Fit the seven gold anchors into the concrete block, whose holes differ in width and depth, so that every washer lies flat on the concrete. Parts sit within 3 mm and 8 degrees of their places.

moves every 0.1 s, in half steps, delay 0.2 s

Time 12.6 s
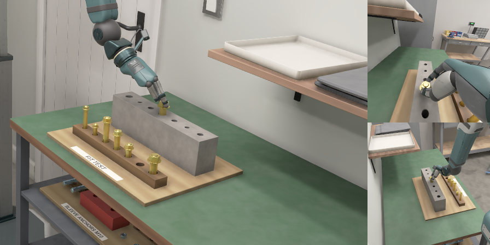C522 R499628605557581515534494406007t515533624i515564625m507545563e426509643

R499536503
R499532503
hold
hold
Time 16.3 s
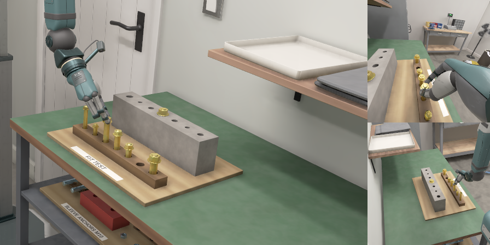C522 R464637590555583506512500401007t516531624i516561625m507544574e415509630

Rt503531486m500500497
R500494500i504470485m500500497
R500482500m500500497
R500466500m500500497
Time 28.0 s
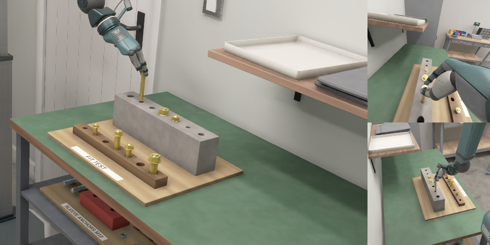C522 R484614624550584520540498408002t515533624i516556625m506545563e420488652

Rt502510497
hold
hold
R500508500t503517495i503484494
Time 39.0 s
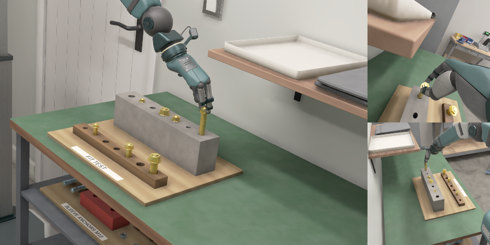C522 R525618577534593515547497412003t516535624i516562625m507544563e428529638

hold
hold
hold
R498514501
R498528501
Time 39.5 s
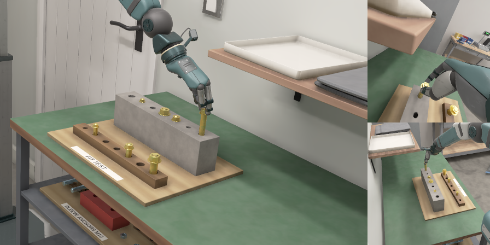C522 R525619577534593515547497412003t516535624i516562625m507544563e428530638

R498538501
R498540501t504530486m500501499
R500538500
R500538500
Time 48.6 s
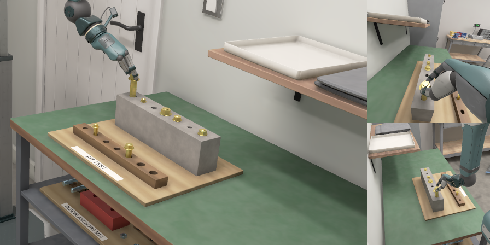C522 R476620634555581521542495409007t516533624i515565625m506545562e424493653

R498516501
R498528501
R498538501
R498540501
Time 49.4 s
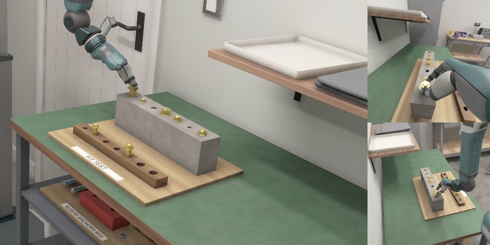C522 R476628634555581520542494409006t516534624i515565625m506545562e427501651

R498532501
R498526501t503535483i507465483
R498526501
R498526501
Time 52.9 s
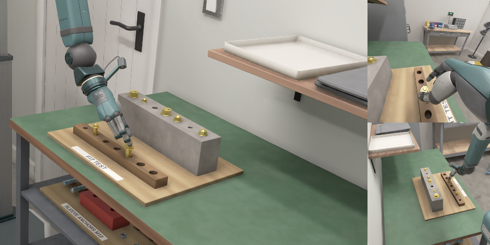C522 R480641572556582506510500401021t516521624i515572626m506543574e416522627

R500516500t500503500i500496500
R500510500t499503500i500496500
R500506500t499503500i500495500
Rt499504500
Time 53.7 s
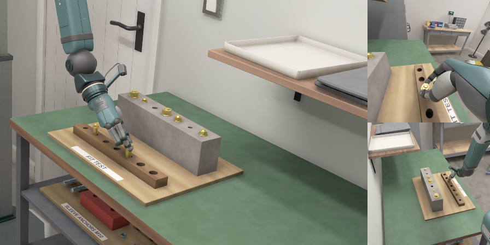C522 R480645571556582506510500401009t515529624i515562626m506543574e417526627

Rt503528489i505473487m500500497
Rt504532486i506470484m500500497
R500494500t504532486i506469484m500500497
R500482500m500500497
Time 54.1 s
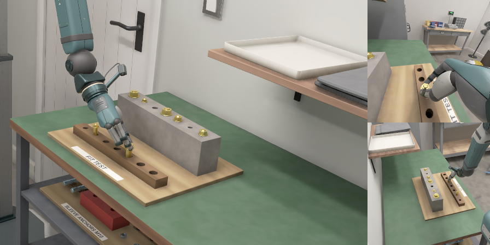C522 R480645571556582506510500401005t515531624i516559625m506544572e417526627

R500464500m500500497
R501438504m500500497
R502414512500498500500
R509406533500494500500m500500497
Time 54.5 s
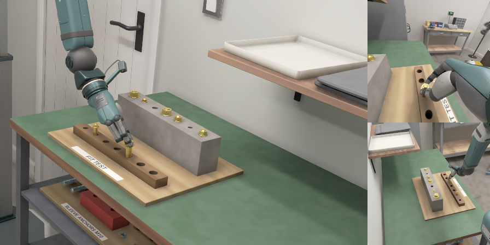C522 R480642571556582506510500401005t515532624i516558625m507544569e417523627

R518412557500490500500
R528434581500486500500
R533456596500484500500m500501497
R534474605502482499500
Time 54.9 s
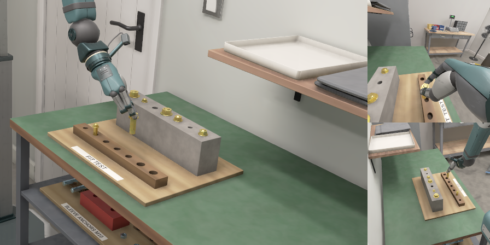C522 R482624577556582507514500401005t515532624i516558625m507544566e415506632

R535486608502482499500
R535496607500480500500
R533502596500482500500
R525508572502486499500
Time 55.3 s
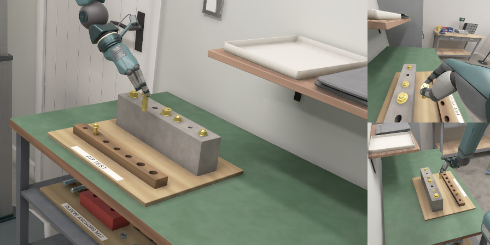C522 R488617598555582514525500403005t515532624i516558625m507545563e419497642

R516512545502492499500
R508510523
hold
hold
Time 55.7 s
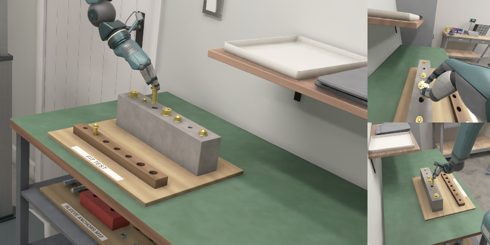C522 R493619614553582520535500406005t515532624i516558625m507545563e423497648

hold
hold
R501506502496496501500
R504512505494494502500
R504514505
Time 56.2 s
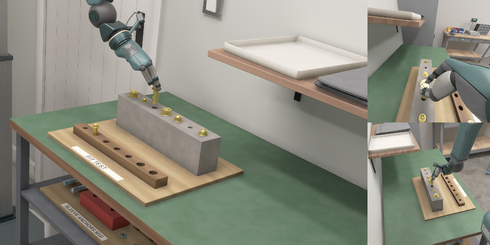C522 R494619614553582520535500406005t515532624i516558625m507545563e424497648

R503512501497498499500
R500510500
R497510499
hold
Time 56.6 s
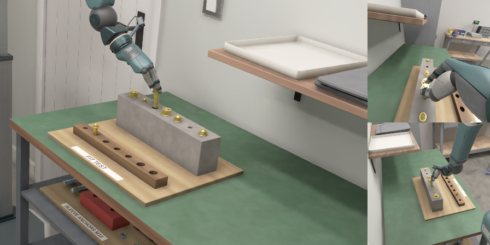C522 R494622615552583519538498408005t515532624i516558625m507545563e425499648

R498504501
hold
hold
R499514503
R499526503
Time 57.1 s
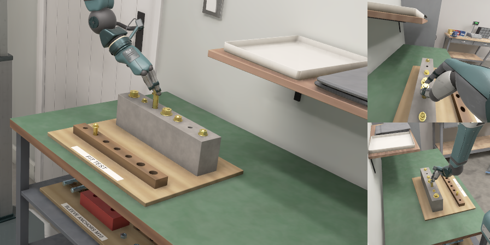C522 R494623615553583519538497408005t516532624i516558625m507545563e425501648

R499534503
R498536501
R498534501
R499534503
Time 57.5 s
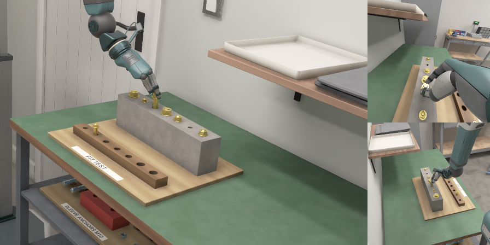C522 R494627615553583519538497408005t516532624i516558625m507545563e426504647

R499534503
R499534503
R499530503
R499532503
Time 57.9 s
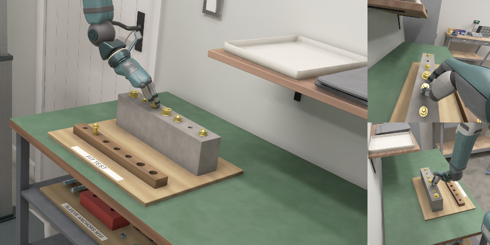C522 R494633615553583519538497408005t516532624i516559625m507545563e428509646

hold
hold
hold
hold
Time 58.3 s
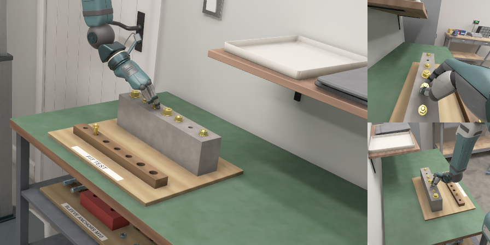C522 R494633615554582518538496408005t518532624i516559625m507545563e428510646

hold
hold
hold
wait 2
R496516499t500521492i503479491
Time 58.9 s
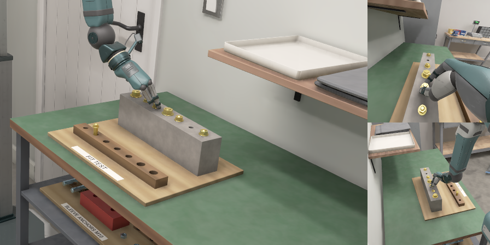C522 R495633615554582518538496408005t519532624i516559625m507545563e428510646

R496504499t500505499i501495499
R497498497t500498500i500502500
R495492498t500497500i500504500
R492472496t500495500i500507500m500500501
R485452493501502502500t499492500i500510500m500499505
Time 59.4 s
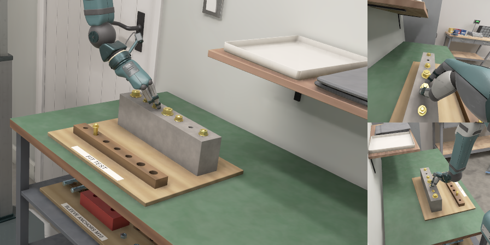C522 R494633615553583519538497408007t518530624i516560625m507545563e428509646

R451454481499506504500t498495500m500499504
R417468469499508509500i499504500m500498508
R397486459498508513500t498500500m500500506
R392498457497508516500m500500506
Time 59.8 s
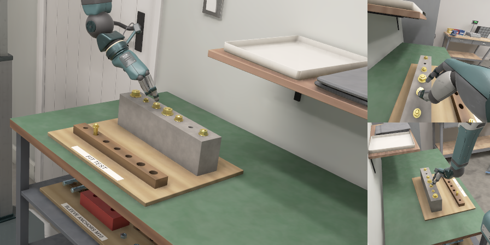C522 R490626613552584518536497407018t517524624i516569625m507544566e424501646

R395512458496506518500m500500502
R400528461496506518500m499500502
R421558468497504516500
R448578478498502511500
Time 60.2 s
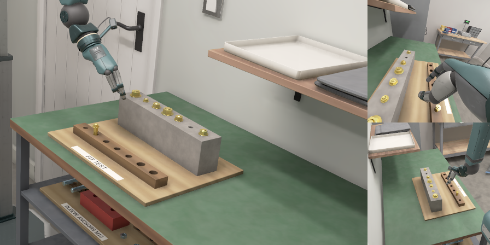C522 R468625605544589513531499405018t516523624i515570625m507543573e416495640

R475572488498500507500
R489550493499500504500
R495524498
hold
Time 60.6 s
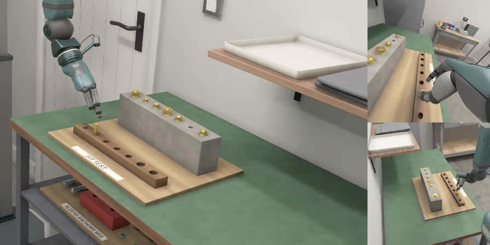C522 R456638600536592511530500405018t516523624i515570625m506543574e414504632

hold
hold
hold
R501510497t500504500i500495500
R501520497
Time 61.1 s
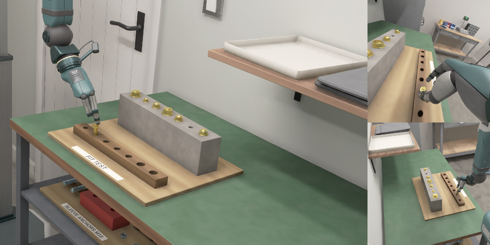C522 R455641600536593511530500405018t516523624i515570625m506543574e415507631

R502522499t500504500i500495500
R502516499t499504500i500495500
R500510500i500495500
R500506500t499503500i500495500
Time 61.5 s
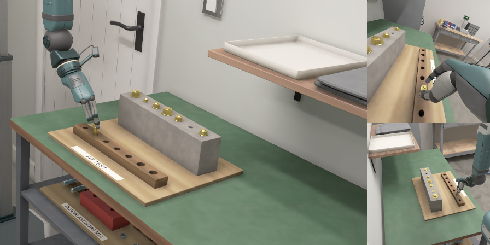C522 R456645600536593511530500405011t516528624i515565626m506543574e416510630

Rt500503500i500494500
Rt500504500i500494500
R500500500t500504500i501494500
Rt500501500i500497499
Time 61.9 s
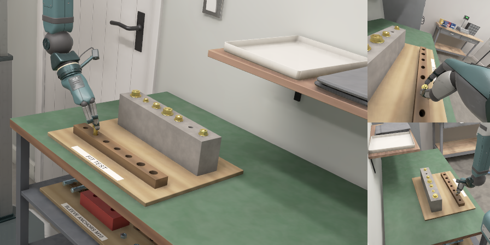C522 R456646600536593511530500405006t515531624i516560626m506543574e416511630

Rt501505498i501494497m500500499
Rt501506498i501494497m501500497
R500500500t501509498i501493498
R500496500i501492498m500500497
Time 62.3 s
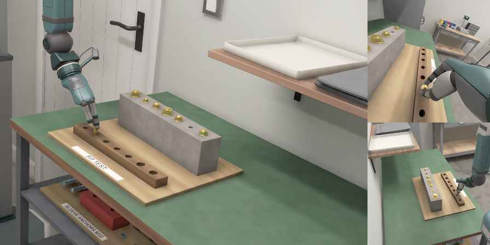C522 R456646600536593511530500405004t515531624i516557625m506544574e416511630

R500482500t501509498i502491498m500500497
R500464500t501510498i502490497m500500497
R502436499t501511497i502489496m500500497
R506412500500498500500
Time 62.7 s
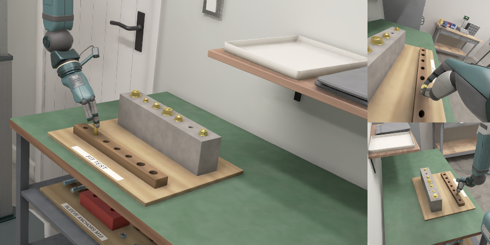C522 R456643600536593511530500405003t515533624i516557626m506544570e416510630

R526400495500496500500i502489496m500500497
R547404490500494500500
R573418483500492500500
R590438480500490500500t501512496i501489496m500500497
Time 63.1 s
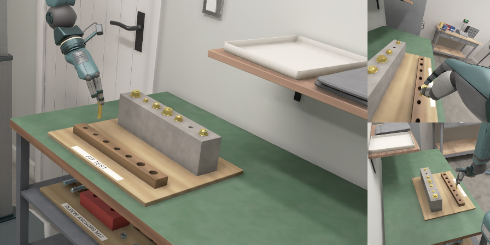C522 R461623598535593512532500405002t515533624i517556626m506544566e411492637

R604460477500490500500
R610476477500490500500
R612488476500490500500t501511497m500501499
R612496476500490500500
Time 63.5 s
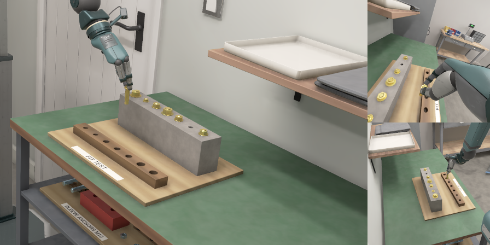C522 R481613594534593515539500408002t515533624i517556626m507544563e414491641

R614498475499492498500
R612502474499492498500
R604512477499492498500
R592522479499494498500
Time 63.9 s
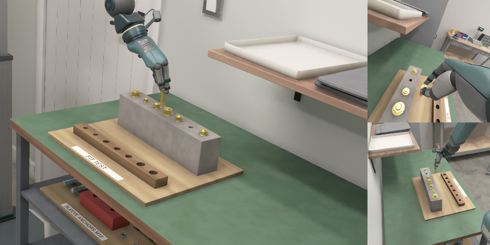C522 R502613589533593517544500410003t515533624i517556625m507545563e420499642

R559530486
R525532493
R506522498499500498500
hold
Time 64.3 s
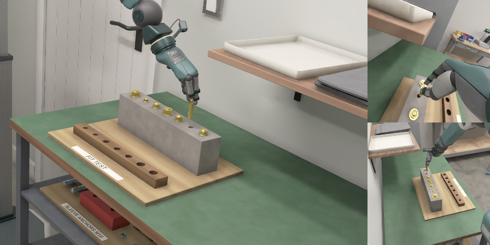C522 R518617586532593518547501412003t515533624i517556625m507545563e427515641

hold
hold
hold
R500508500
R500514500499500498500
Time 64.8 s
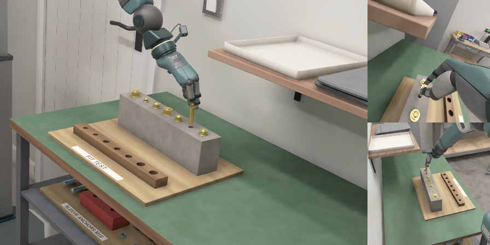C522 R518619586533593518547500412003t515533624i517556625m507545563e427518641

R500516500
R500512500t502512497i501490497
R500512500
R498510501
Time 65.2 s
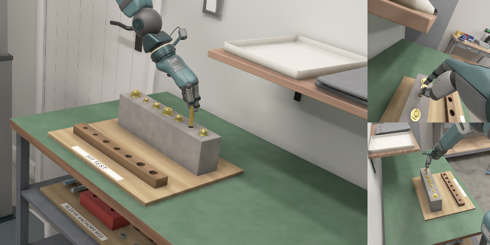C522 R518622586534593517547499412003t515533624i517556626m507545563e428520640

R498506501
R498506501
hold
hold
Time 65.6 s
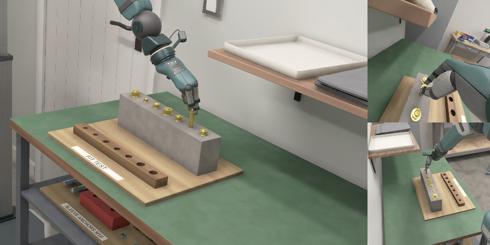C522 R518623586534592517547499412002t517534624i516557626m507545563e428521640

R498510501t501513496i502485495
R498518501t501520492i503478491m500500501
R496528501t501523491i504476489
R497538503t501524490i503475489
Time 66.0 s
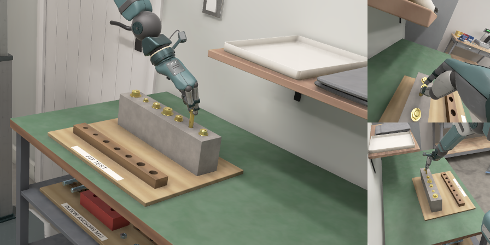C522 R518624586534592517547499412002t517534624i516557626m507545563e428522640

R499544503i500475488m500500499
R498546501t503523491
R498546501
R496544501
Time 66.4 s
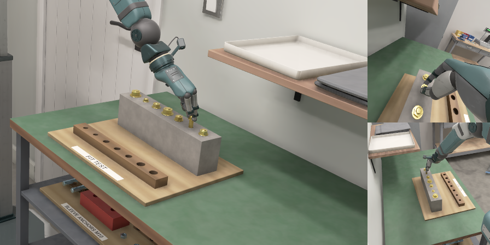C522 R518630586534592517547499412001t516535624i516556626m507545563e429527640

R497538503
R497540503
hold
hold
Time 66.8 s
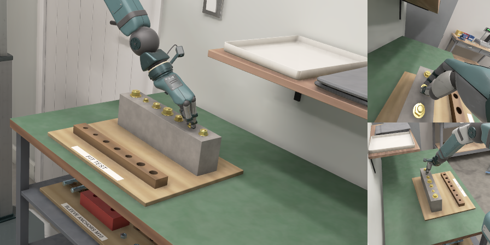C522 R518633586535592516547498412001t517535624i516556626m507545563e429530640

hold
hold
R496522501t500518494i503481492
R497506499t500506498i501493498
R498498501t500499500i500501500
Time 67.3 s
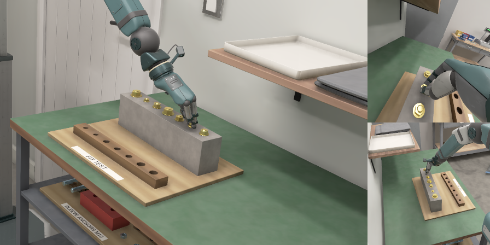C522 R518633586535592517547498412001t518535624i516556626m507545563e429530640

R498492501t500497500i500503500
R498488501t500497500i499504500
R498484501i500502500
Rt500500499i500504500m500500502
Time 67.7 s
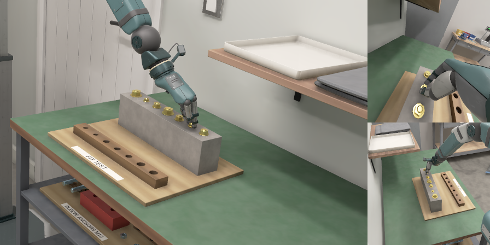C522 R518632586534592517547499412005t517532624i516558626m507545563e429528640

Rt499501500i500502500m500499505
Rm500499504
Rt498501500m500499507
Rt498505500i500493499m500500508
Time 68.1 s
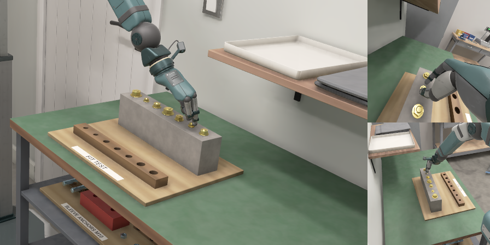C522 R518630586534593517547499412007t517531624i516562626m507544566e429526640

Rt499505500
hold
Rt500504500i500495500
Rt500504500i500496500
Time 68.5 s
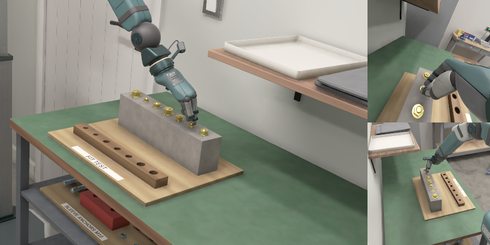C522 R518630586534593517547499412000t515536624i516555625m507544574e429526640

Rt500504500i501496500
Rt500505500
R500502500t500501500i500499500
Rt500507497i501492497m500500499
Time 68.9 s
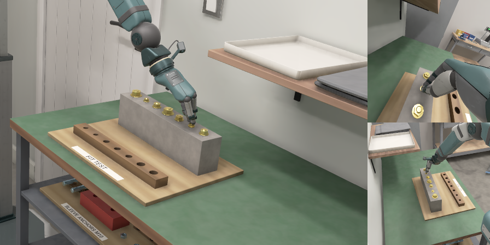C522 R518630586534593517547499412000t515539625i517552626m507544574e429526640

R500504500t501509497i502490497m500500497
R500508500t500507498i501492498
R500518500t501508498i501492497m500500497
R497530499t501509497i501491497m500500497
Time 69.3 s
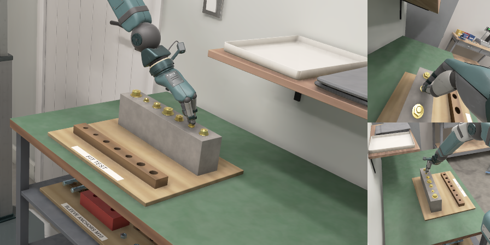C522 R518631586534592517547499412000t515540624i517551626m507544572e429527640

R497536499t501511497i502491497m500500497
R496540501t500510497i501493497
R498542501
Rt498505499i499498499m500500502
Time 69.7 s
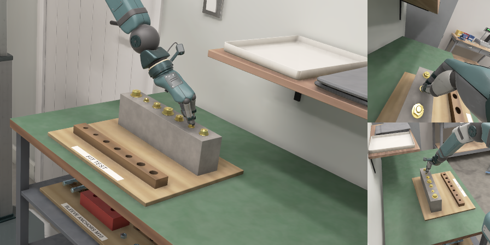C522 R518631586535592517547498412000t517540625i518550625m507544569e429529640

Rt498504499i500499500m500500503
Rm500500504
R500538500t499509497i501492497
R502522499t498501500i500501500
R502504499t498486501i499516502m500500502
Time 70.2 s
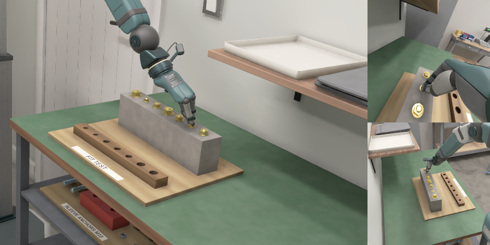C522 R518631586535592517547498412000t517540624i517550625m507544572e429529640

R502498499t498477500i498524501
R500494500t499474500i498528499
R498476501i499516499
R496456501t500493499i500507499
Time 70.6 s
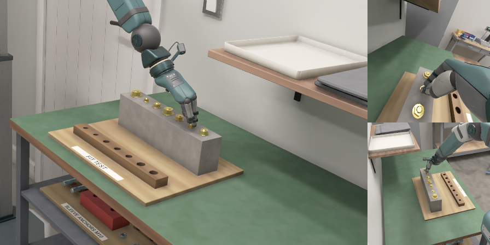C522 R518631586534593518547500412014t515526625i515567627m507544574e429527640

R491436505
R482424510
R467420520
R455426528
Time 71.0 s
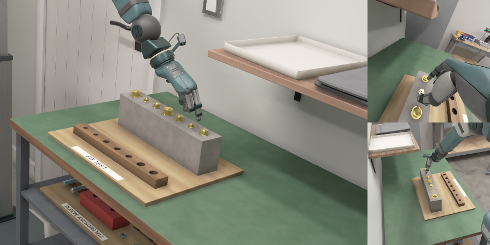C522 R517621587534592517547499412031t515515624i515578625m507544574e427515641

R450440534
R452452533
R462468526
R476480517
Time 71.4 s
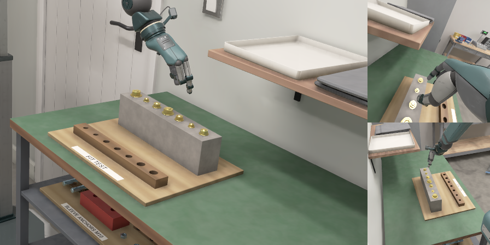C522 R509608592534592517547499412031t515515624i515578625m507544574e423501644

R488492508
hold
hold
hold
